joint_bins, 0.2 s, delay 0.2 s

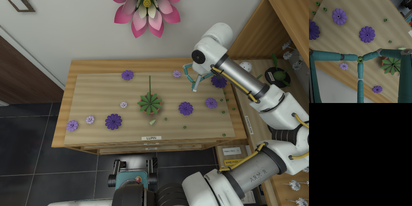R joints 126 67 -105 114 104 -96 -56, 543 -368 960, 1 0 -100, -21 98 0, 12, tips 0 -13 167, 11 6 167, -11 6 167. Torso joints 244. Base. Camera 175 -148 1587, 40 -3 -91, -4 -100 2

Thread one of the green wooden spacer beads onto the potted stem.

135 113 138 125 144 122 147 13 128 128 128 128 128 128 128 128 128 128 128 128 128
